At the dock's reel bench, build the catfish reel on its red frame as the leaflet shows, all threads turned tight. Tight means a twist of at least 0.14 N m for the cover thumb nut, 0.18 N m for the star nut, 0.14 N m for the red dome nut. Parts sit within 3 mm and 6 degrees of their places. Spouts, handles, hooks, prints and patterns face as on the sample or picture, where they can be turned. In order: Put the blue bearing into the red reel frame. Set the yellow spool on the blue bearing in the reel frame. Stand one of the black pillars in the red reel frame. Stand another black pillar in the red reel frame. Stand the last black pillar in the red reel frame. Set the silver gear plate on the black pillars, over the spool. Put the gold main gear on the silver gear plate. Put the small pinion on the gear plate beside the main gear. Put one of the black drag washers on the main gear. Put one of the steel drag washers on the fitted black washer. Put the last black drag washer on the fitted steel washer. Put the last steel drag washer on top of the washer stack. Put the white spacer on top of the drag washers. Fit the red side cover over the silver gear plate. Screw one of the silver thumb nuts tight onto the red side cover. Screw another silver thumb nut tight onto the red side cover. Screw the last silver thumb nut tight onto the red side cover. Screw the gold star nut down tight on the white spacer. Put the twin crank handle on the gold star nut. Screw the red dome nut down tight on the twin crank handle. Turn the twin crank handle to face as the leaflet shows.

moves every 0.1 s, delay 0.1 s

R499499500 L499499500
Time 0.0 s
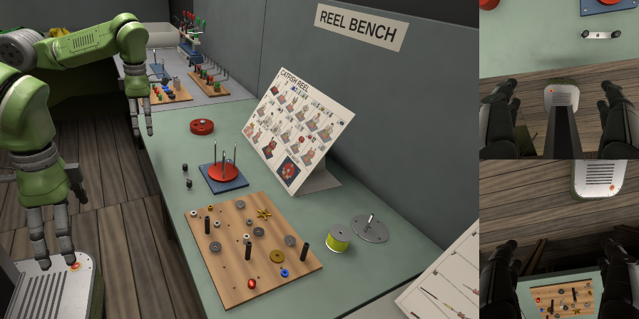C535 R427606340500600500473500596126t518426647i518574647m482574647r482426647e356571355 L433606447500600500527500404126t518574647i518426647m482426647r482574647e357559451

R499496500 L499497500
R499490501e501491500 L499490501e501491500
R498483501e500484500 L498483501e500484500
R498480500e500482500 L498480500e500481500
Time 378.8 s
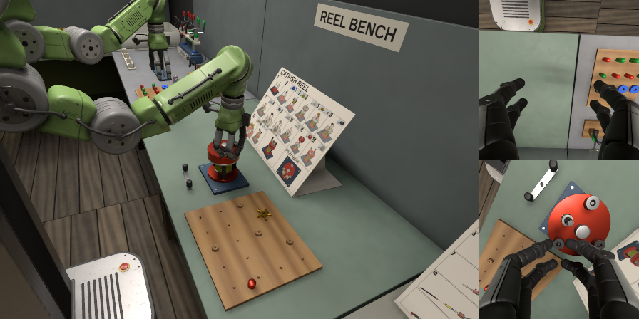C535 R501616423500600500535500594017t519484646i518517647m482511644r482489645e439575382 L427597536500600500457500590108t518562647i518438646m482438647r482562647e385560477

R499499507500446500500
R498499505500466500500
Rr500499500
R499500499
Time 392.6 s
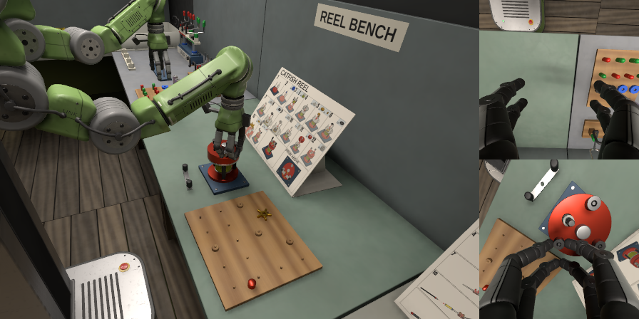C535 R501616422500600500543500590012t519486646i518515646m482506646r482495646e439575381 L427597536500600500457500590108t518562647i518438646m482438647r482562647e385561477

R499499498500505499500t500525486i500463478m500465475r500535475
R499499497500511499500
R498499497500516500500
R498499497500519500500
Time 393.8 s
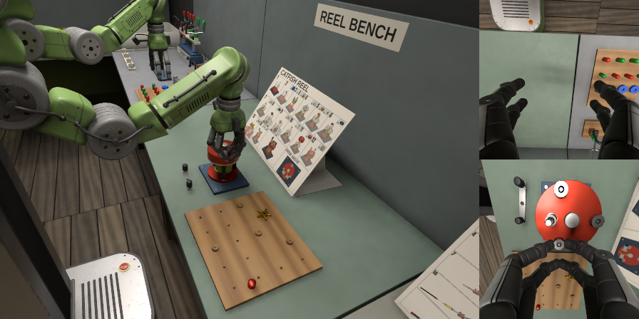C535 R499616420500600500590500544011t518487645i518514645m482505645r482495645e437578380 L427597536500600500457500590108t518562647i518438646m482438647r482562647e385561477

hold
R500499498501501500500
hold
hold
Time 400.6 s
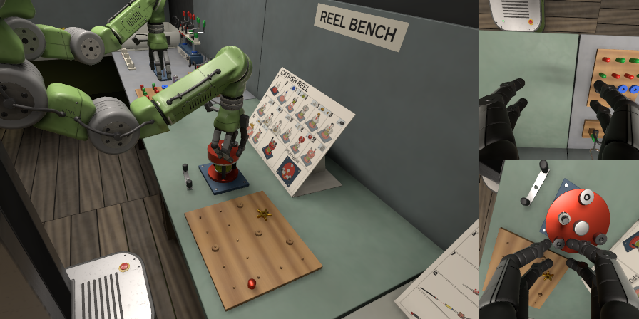C535 R501616422500600500551500586022t518481647i518519646m482519646r482481646e438574381 L427597536500600500457500590108t518562647i518438646m482438647r482562647e385561477

hold
hold
hold
hold
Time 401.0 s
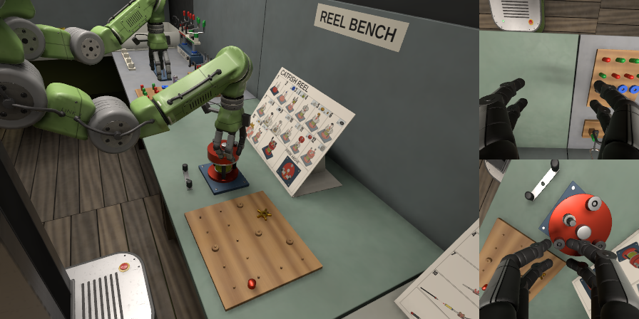C535 R501616422500600501543499590022t518481647i518519646m482519646r482481646e438574381 L427597536500600500457500590108t518562647i518438646m482438647r482562647e385561477

hold
R500500500
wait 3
Rt500505500i500496500m500496500r500504500
R499500499500501500500
Rt500505500m500496500r500504500
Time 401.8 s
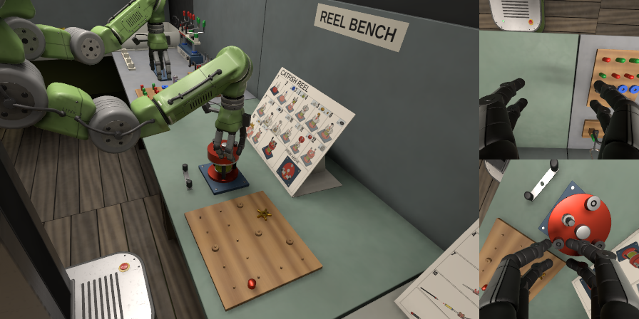C535 R501616422500600501543499590020t518482647i518518646m482519646r482482646e439574381 L427597536500600500457500590108t518562647i518438646m482438647r482562647e385561477

R499500499500499500500t500500499i500496500m500496500r500504500
Rt500500499i500501500m500496500r500504500
Rm500496500r500504500
Ri500501500m500496500r500504500
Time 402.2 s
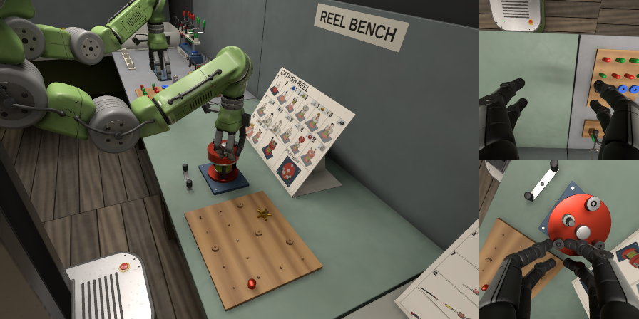C535 R501616422500600501543499590015t518484647i518515646m482514646r482487646e439574381 L427597536500600500457500590108t518562647i518438646m482438647r482562647e385561477

Rm500496500r500504500
Rm500496500r500505500
Rm500496500r500505500
R499500499500501500500m500495500r500505500
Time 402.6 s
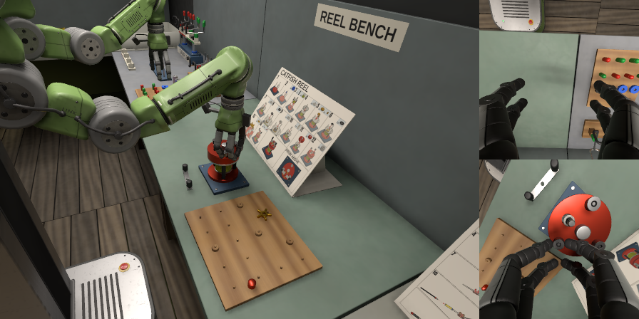C535 R501616422500600501543500590016t518484646i518516646m482509646r482491646e439574381 L427597536500600500457500590108t518562647i518438646m482438647r482562647e385561477

Rm500499500r500501500
R499500499500502500500t500510496i500486495m500486493r500514493
R499500498500505500500t500521491i500472486m500473483r500528482
R499499497500511500500t500527485i500463477m500464474r500536473
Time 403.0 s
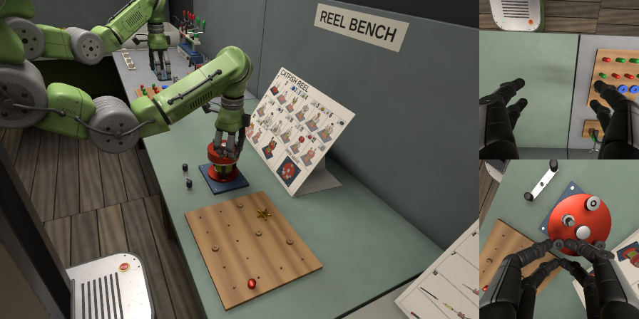C535 R501616422500600501544500590014t518485646i518515646m482507646r482494647e439574381 L427597536500600500457500590108t518562647i518438646m482438647r482562647e385561477

R498499497500516500500t500525486i500465478m500466475r500534474
R498499497500519499500t500525486i500464478m500465476r500535475
R497499497500520499500
R497499497500520500500
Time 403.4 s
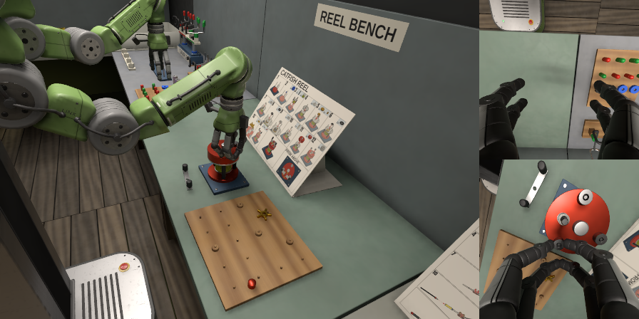C535 R500616421500600500562500578010t517487645i518513645m482505645r482496645e438576381 L427597536500600500457500590108t518562647i518438646m482438647r482562647e385561477

R498499497500520501500
R498499497500520500500
R499499495500520499500
R499499495500520500500
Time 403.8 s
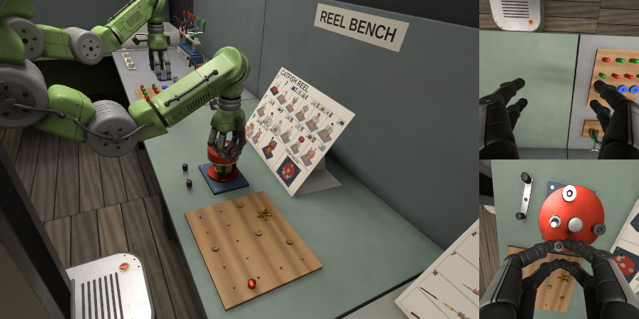C535 R499616421500600500582500557010t517487645i518513645m482505645r482496645e437577381 L427597536500600500457500590108t518562647i518438646m482438647r482562647e385561477

R499499495500519500500
R500499495500513500500
hold
R501499495
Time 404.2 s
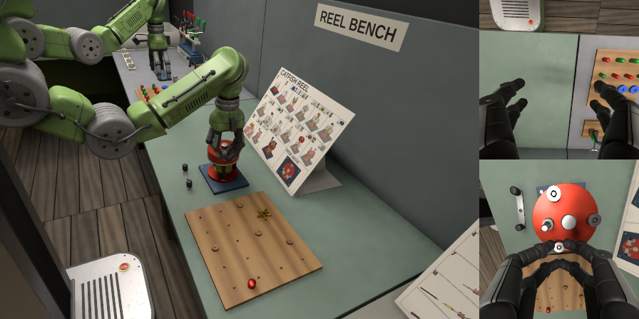C535 R498616421500600501594500535009t518487645i518513645m482505645r482496645e437578380 L427597536500600500457500590108t518562647i518438646m482438647r482562647e385561477

hold
R500499497500500500500
hold
hold
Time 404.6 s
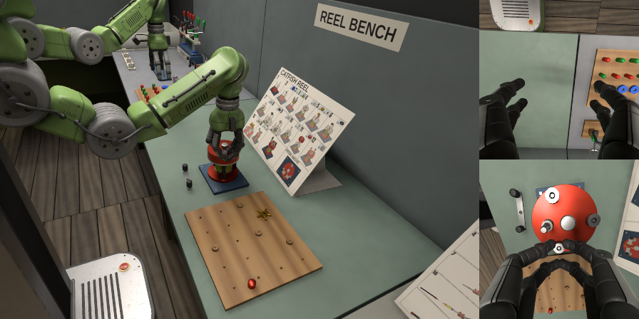C535 R498616421499600501594500534007t518489644i518512645m482505645r482496645e437578380 L427597536500600500457500590108t518562647i518438646m482438647r482562647e385561477

R500499496
Rt500519491i499470483m500470481r500530480
R501499494500499499500t500508496i500486494m500486493r500514493
R502499492t500499500i500500501m500501500r500499500
Rt500499500i500501500m500502500r500498500
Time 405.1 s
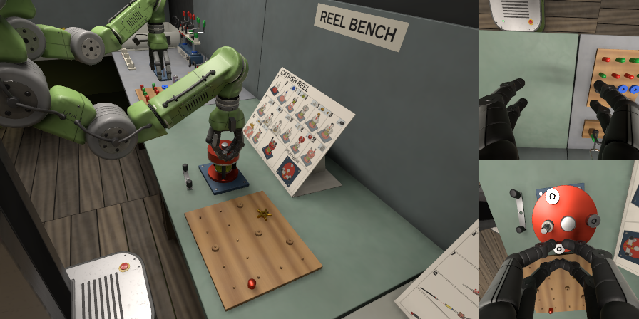C535 R498616421500600501594500534007t519489645i518512645m482506645r482496645e437578380 L427597536500600500457500590108t518562647i518438646m482438647r482562647e385561477

Rt499499500i500501500m500503500r500497500
R502500495499499500500t499499500i500500499m500503500r500497500
R502500496499495500500t499497499i500502499m500505500r500495500
R503500499500480500500t500495500i500504499m500509500r500489500
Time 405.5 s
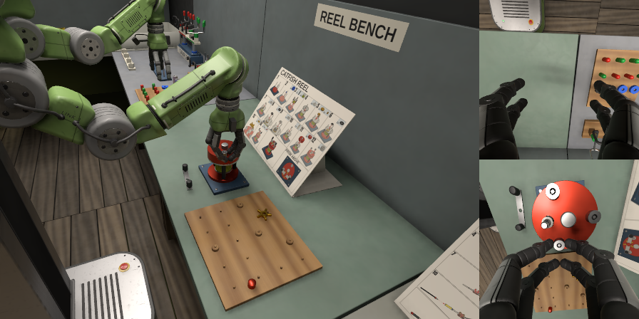C535 R498616420500600500594500534015t519485646i518516646m482509646r482493646e437578380 L427597536500600500457500590108t518562647i518438646m482438647r482562647e385561477

R504500502500462500500t500493501i500505501m500509501r500490501
R505499505500452499500t500496501i500504501r500492501
R504499506500452499500t500500501m500503501r500497501
R502499504500467500500t500503500i500502501
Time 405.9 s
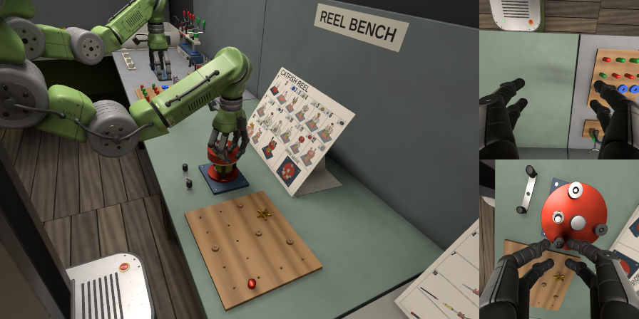C535 R500616421500600500567500574024t518479646i518519646m482518646r482482646e438576381 L428597536500600500457500590108t518562647i518438646m482438647r482562647e385561477

R500500500500486500500r500499500
Rt500501500
Ri500501501
R499500499i500500501m500498500r500502500
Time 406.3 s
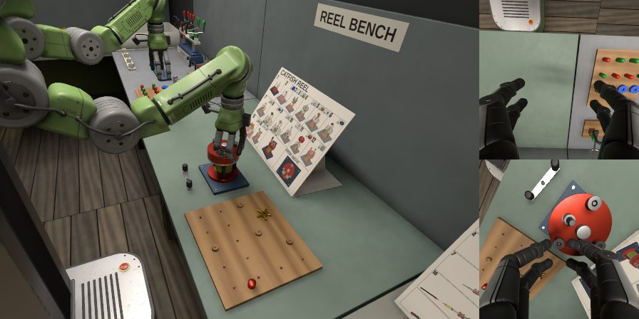C535 R501616422500600500542500591023t518481646i518520646m482519647r482481647e439575381 L427597536500600500457500590108t518562647i518438646m482438647r482562647e385561477

R499500499500501500500t500504500i500496500m500495500r500505500
Ri500495500m500495500
Rt500504500i500495500m500495500r500505500
Rt500499500i500495500m500495500r500505500
Ri500495500m500495500r500505500
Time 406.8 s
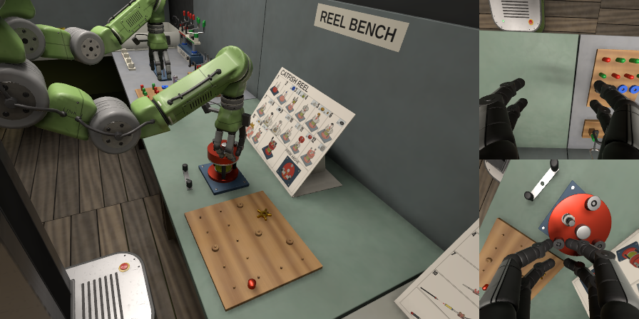C535 R501616422500600500543500590016t518484646i518517646m482514647r482486647e439575381 L427597536500600500457500590108t518562647i518438646m482438647r482562647e385561477

Ri500499500m500495500r500505500
Rm500494500r500505500
Ri500501500m500494500r500505500
Rt500502499i500496498m500496498r500504498
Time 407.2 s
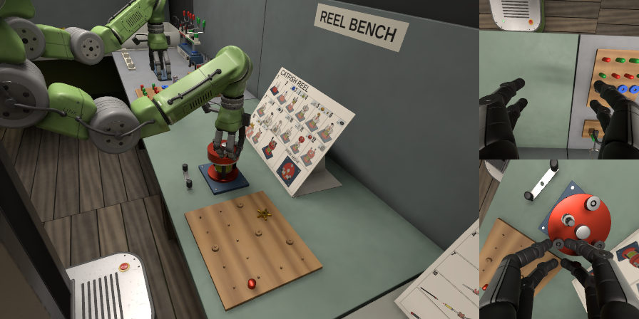C535 R501616422500600500543500590016t518483646i518516647m482508647r482491647e439575382 L427597536500600500457500590108t518562647i518438646m482438647r482562647e385561477

Rt500513495i500480492m500483490r500518490
Rt500522489i500467482m500470479r500530480
Rt500525487i500462477m500465475r500535475
R499499498500502500500m500467476r500534476
R499499498500504500500m500467476
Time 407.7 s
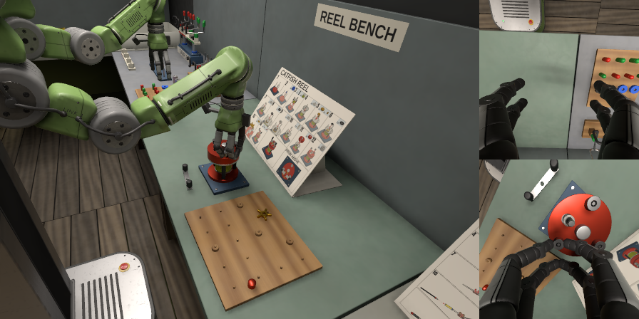C535 R501616422500600500543500590011t518486645i518513646m482504645r482495645e438575382 L427597536500600500457500590108t518562647i518438646m482438647r482562647e385561477

R499499497500509500500
R499499496500516500500
R499499495500519500500
R497499496500520500500
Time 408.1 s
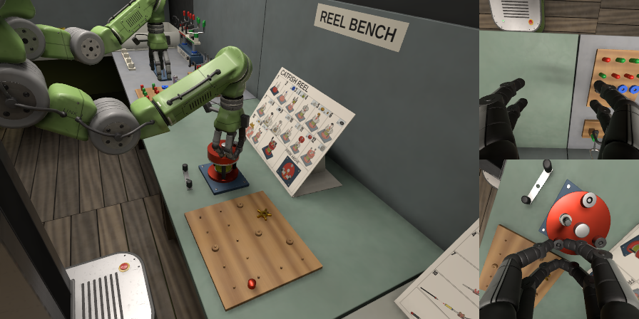C535 R501616422500600500555500583011t518486645i518513646m482504645r482495645e438575381 L427597536500600500457500590108t518562647i518438646m482438647r482562647e385561477

R497499496500520500500
R497499496500520500500
R497499496500520500500
R497499496500520500500
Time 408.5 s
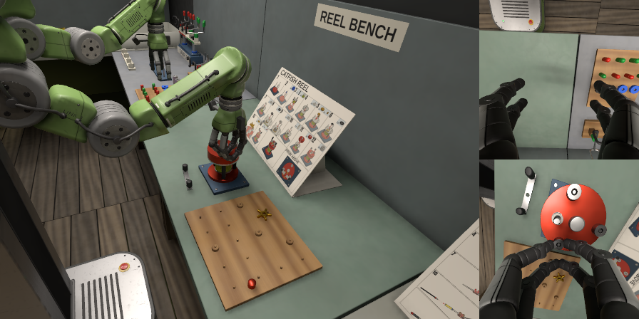C535 R500616421500600500577500564010t517486645i518513646m482504645r482495645e438577381 L427597536500600500457500590108t518562647i518438646m482438647r482562647e385561477

R497499497500520500500
R496499498501519500500
R496499500501513500500
hold
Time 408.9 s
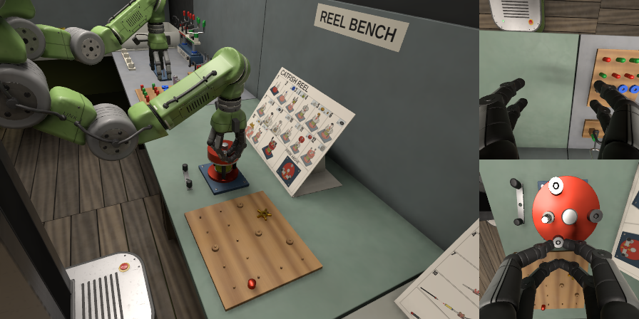C535 R499616419500600500592500538009t517487645i518512645m482504645r482495645e437578380 L428597536500600500457500590108t518562647i518438646m482438647r482562647e385561477

hold
R497497502500500500500t501520490i499469482m500471481r500529481
R497496502t501509496i500486494m500487493r500513493
R498495502t500499500i500500501m500500501r500500501
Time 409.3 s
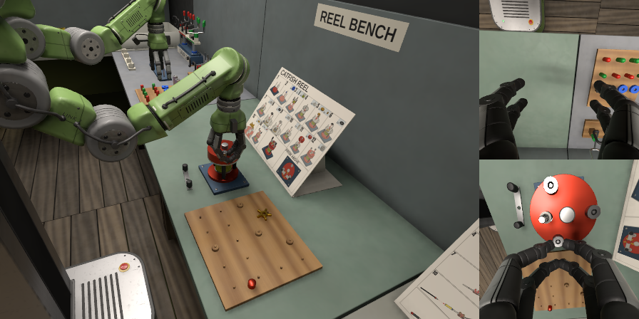C535 R499616419501600500594499534009t517487645i518512645m482504645r482495645e437578380 L428597536500600500457500590108t518562647i518438646m482438647r482562647e385561477

R498493502t500499500i500501500m500501500r500499500
Rt500499500i500501500m500501500r500499500
R498497501t500499500i500501499m500501499r500499499
Rt500496500i500504500m500504500r500496500
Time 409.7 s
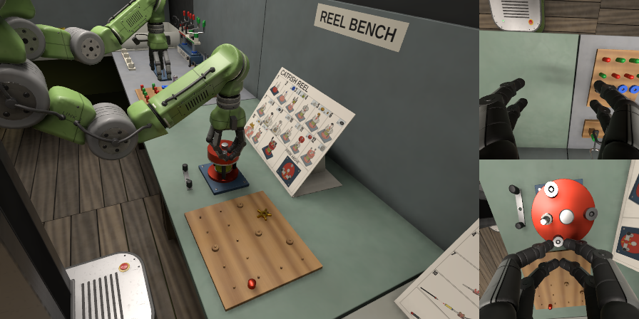C535 R499614420501600500594499534013t517485645i518514646m482507646r482493646e437578380 L427597536500600500457500590108t518562647i518438646m482438647r482562647e385561477

Rt501495500i500505500m500511500r500489500
Rt501497501m500511501r500489501
Rm500509501
R499494499
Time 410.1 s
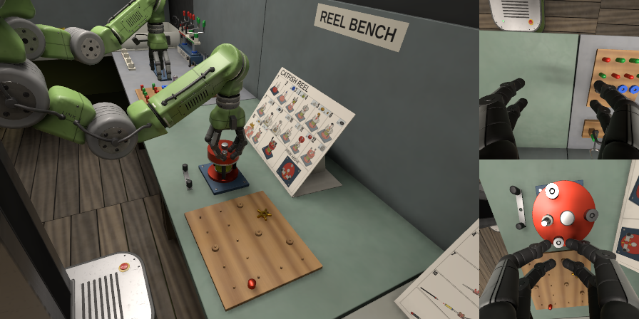C535 R498614420500600500594500534022t518480646i518518646m482515646r482485646e437578380 L427597536500600500457500590108t518562647i518438646m482438647r482562647e385561477

R499484499i500501500
R499476499r500499500
R499473499m500501500
R499478499
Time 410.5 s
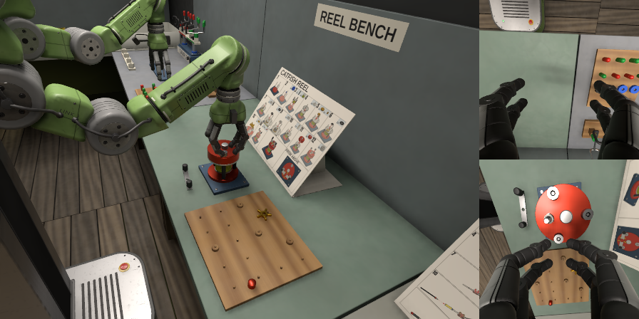C535 R498609420501600500594499534023t518480646i518520646m482519647r482481646e438574381 L427597536500600500457500590108t518562647i518438646m482438647r482562647e385561477

hold
hold
R500500499
R500499499
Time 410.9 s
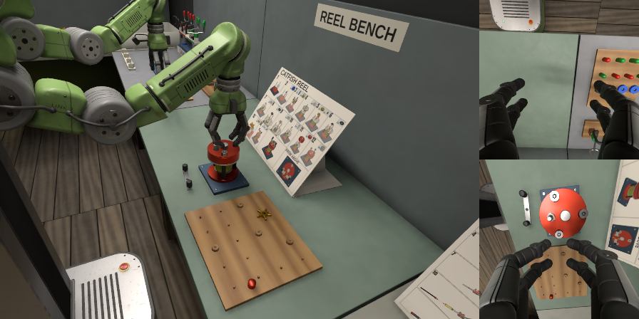C535 R498603420500600500594499534023t518480646i518520646m482520647r482481646e438569381 L427597536500600500457500590108t518562647i518438646m482438647r482562647e385561477

hold
Rt500497501i500503501m500503501r500497501
Rt500484504i500516504m500516504r500484504
Rt500465504i500535504m500535504r500465504
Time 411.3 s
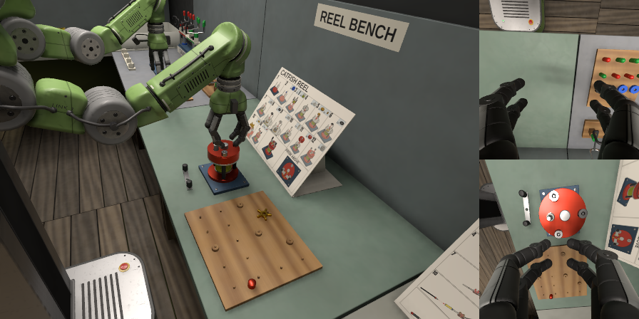C535 R499603420500600500594500534026t518479647i518521647m482521647r482479647e438569381 L427597536500600500457500590108t518562647i518438646m482438647r482562647e385561477

Rt500457501i500546500m500546500r500457501
Rt500464497i500540496m500540496r500460496
Rm500524495
Rt500488497i500510497
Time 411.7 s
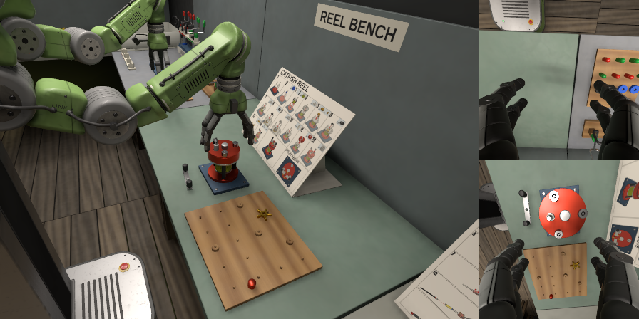C535 R499603420500600500594500534119t518433649i518568648m482568649r482433649e438569381 L427597536500600500457500590108t518562647i518438646m482438647r482562647e385561477

hold
hold
Rt501502500i500499500m500499500r500501500
R500500498500498500500t501508500i500494500m500494500r500506500
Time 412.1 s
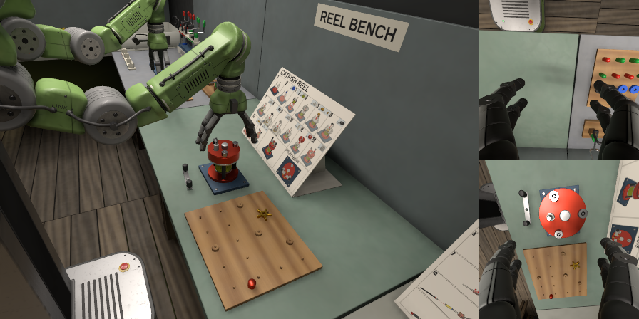C535 R498603420500600500594500534126t518424647i518574647m482574647r482426646e438569381 L427597536500600500457500590108t518562647i518438646m482438647r482562647e385561477

R502501496500496500500t500513500i500488500m500488500r500512500
R504502495500495500500t500511500i500488500m500489500r500512500e503497499
R505503494500493500500t500509500i500489500m500489500r500511500
R506505493500491500500t500506500i500489500m500489500r500511500
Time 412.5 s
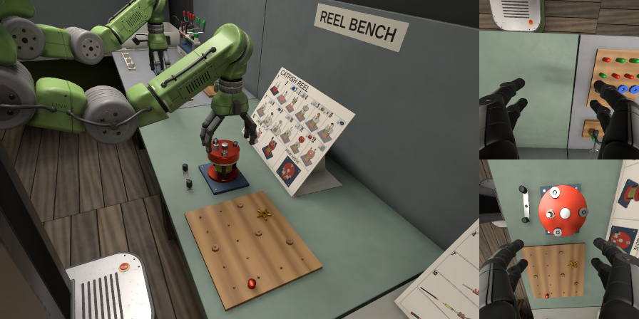C535 R500604419500600500592500540107t518438647i518561647m482562647r482439647e438568380 L427597536500600500457500590108t518562647i518438646m482438647r482562647e385561477

R508506492500489500500t500505500i500489500m500489500r500511500
R510506491500486500500t500505500i500489500m500489500r500511500
R511507490500484500500t500507500i500489497m500489498r500511497
R511508489500484500500t500508499i500489492m500489493r500512492
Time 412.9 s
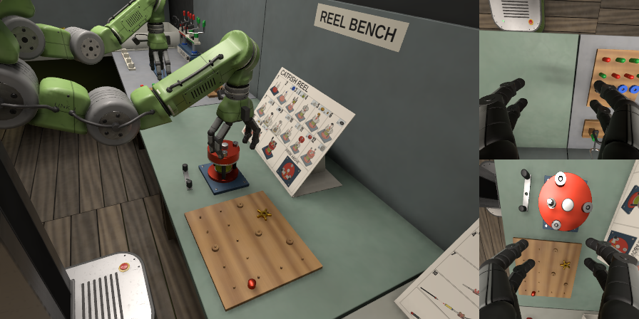C535 R504607416500600500583500556087t519445647i518548647m482549647r482452647e440569380 L427597536500600500457500590108t518562647i518438646m482438647r482562647e385561477

R511508489500483499500t500509499i500488487m500488488r500512487
R511508490500483499500t500509498i500488487m500488486r500512487
R511508490501483500500t500509494i500489491m500489490r500511491
R511508490500483500500t500509491i500489496m500489495r500511496
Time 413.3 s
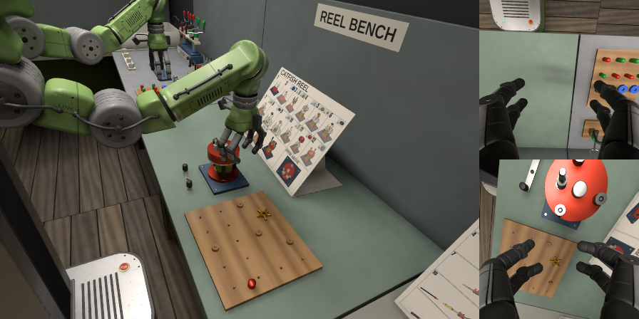C535 R509611411500600500566500575060t519456646i518532633m482533634r482468633e442569379 L427597536500600500457500590108t518562647i518438646m482438647r482562647e385561477

R512507490500483499500t500510487i500490498m500490498r500509498
R511508490500483499500t500511489i500494499m500494499
R510508490500483500500t500509494i500496500m500496500r500504500
R510508490500483500500t500507497m500498500
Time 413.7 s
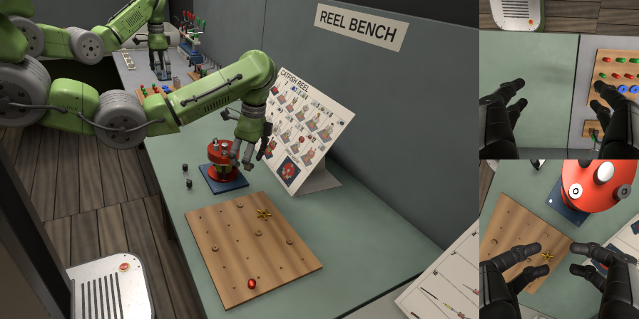C535 R515614408500600500545500590036t518470632i518522630m482523630r482478630e445569378 L427597536500600500457500590108t518562647i518438646m482438647r482562647e385561477

R510508490500482499500t500506499
R510508491500483499500t500505500
R510508491500483500500t500504500i500498499m500498499r500502499
R510508491500483500500t500504499i500495498m500495498r500505498
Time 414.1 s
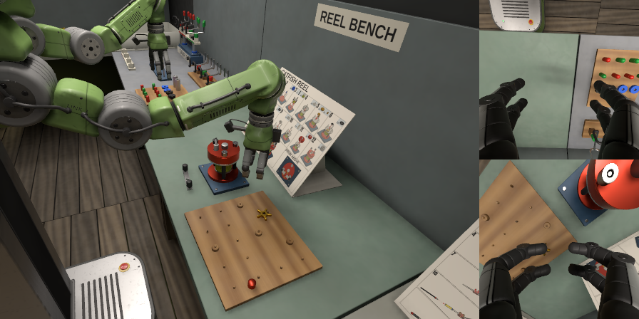C535 R519618404500600500520500598028t518477631i518521631m482521631r482479631e448569377 L427597536500600500457500590108t518562647i518438646m482438647r482562647e385561477

R509508490500483499500t500501500i500499500m500499500r500501500
R509509490500483499500i500502501m500501501r500498501
R509509491501483500500t500500501i500503501r500497501
R508509491500483500500
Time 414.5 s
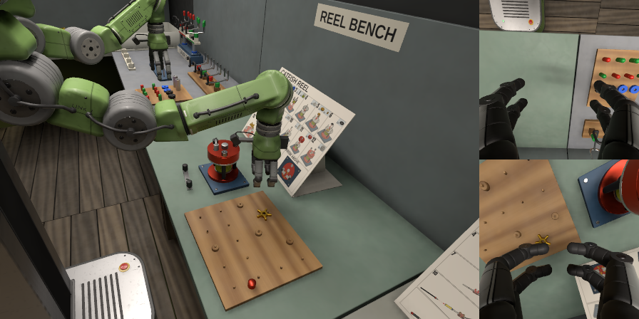C535 R524622400500600500494500600025t518479630i518520631m482520630r482480630e450568376 L427597536500600500457500590108t518562647i518438646m482438647r482562647e385561477

R508509491500483499500m500501500
R508510491500483499500
R508510491500483500500
R507510491500484500500
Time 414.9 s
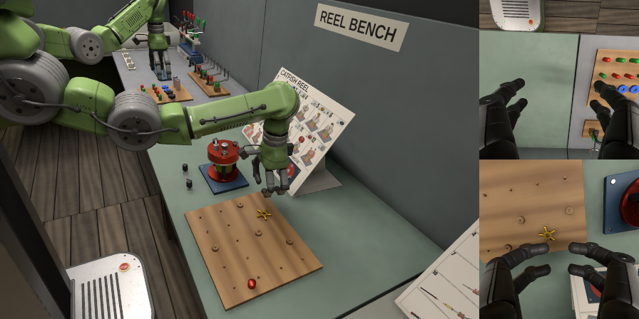C535 R528627397500600500468500595025t518479631i518521631m482521631r482479631e453568375 L427597536500600500457500590108t518562647i518438646m482438647r482562647e385561477

R506510492500485499500
R504510493500488499500
R503509494500490500500
R502508495500493500500
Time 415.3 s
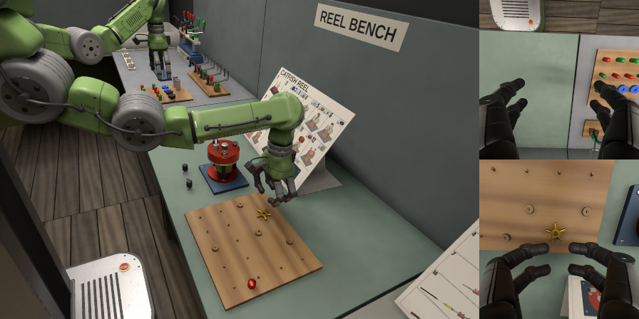C535 R531632394500600500450500586025t518479631i518521631m482521631r482479631e455568374 L428597536500600500457500590108t518562647i518438646m482438647r482562647e385561477

R501507497500496499500
R500505499
hold
hold
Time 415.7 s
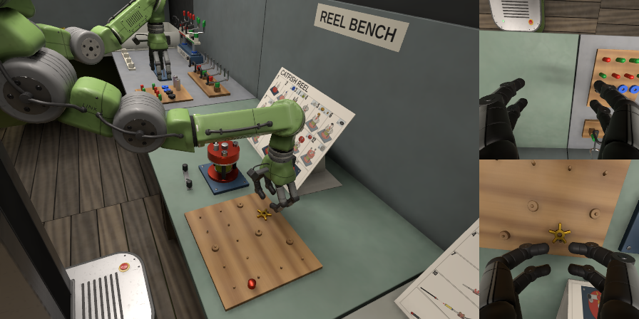C535 R531634393500600500445500583025t518479631i518521631m482521631r482479631e456568374 L428597536500600500457500590108t518562647i518438646m482438647r482562647e385561477

hold
hold
hold
R499499500
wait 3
R499508499e501508500
R498517499500501500500
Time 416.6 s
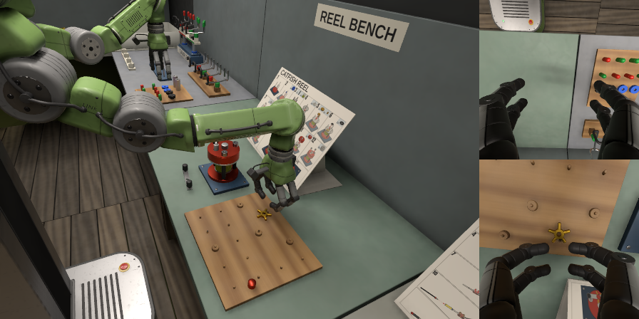C535 R531635393500600500445500583025t518479631i518521631m482521631r482479631e456568374 L427597536500600500457500590108t518562647i518438646m482438647r482562647e385561477

R498521500
R500519500
R499517499
R499511499
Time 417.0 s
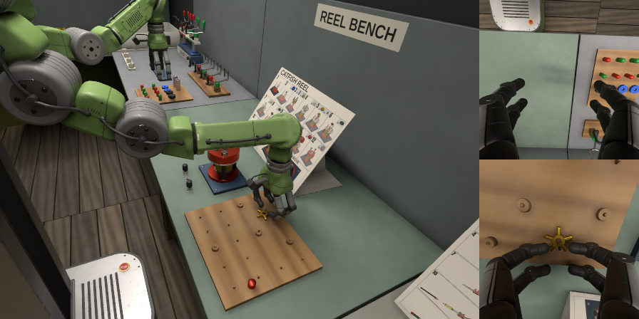C535 R531644393500600500446500584025t518479631i518521631m482521631r482479631e457571374 L428597536500600500457500590108t518562647i518438646m482438647r482562647e385561477

hold
R499501500
hold
hold
R499499499500501500500t500503500i500497500m500497500r500503500
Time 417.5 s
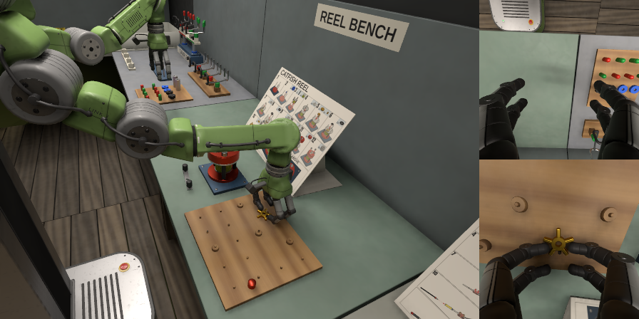C535 R531646393500600500446500584025t518479631i518521631m482521631r482479631e457572374 L427597536500600500457500590108t518562647i518438646m482438647r482562647e385561477

Rt500505500i500495500m500495500r500505500
Rt500505500i500495500m500495500r500505500
Rt500504500i500495500m500495500r500505500
Rt500500499i500495500m500495500r500505500
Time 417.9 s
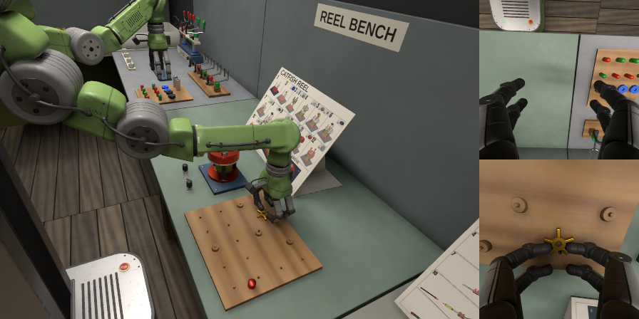C535 R531646393500600500447500584018t519483631i518517631m482517631r482483631e457572374 L428597536500600500457500590108t518562647i518438646m482438647r482562647e385561477

Rt500498499i500499499m500498500r500502500
Rt500501498i500496497m500498498r500502498
Rt500504498i500494497m500496497r500504497
Ri500495497
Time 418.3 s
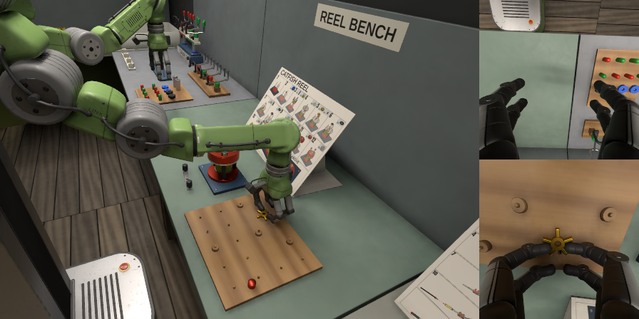C535 R531646393500600500446500584017t518482630i518515630m482513630r482487630e457572374 L427597536500600500457500590108t518562647i518438646m482438647r482562647e385561477

Rt500505498i500494497m500496498r500504498
Rt500505498m500497499r500503499
R499498500i500493498
R499494500t500505498
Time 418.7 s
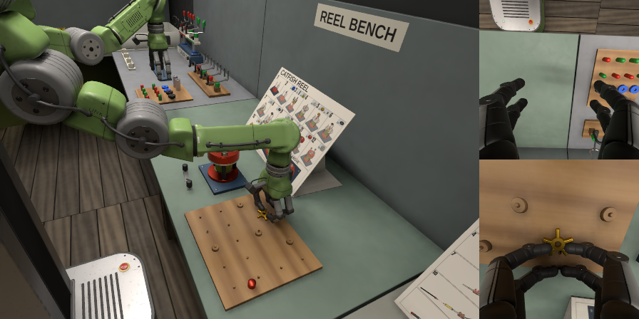C535 R531646393500600500446500584015t519483630i518515630m482509627r482491628e457572374 L427597536500600500457500590108t518562647i518438646m482438647r482562647e385561477

R498488500501499500500
R495480501501495500500
R491475503500488500500
R483475508500478500500
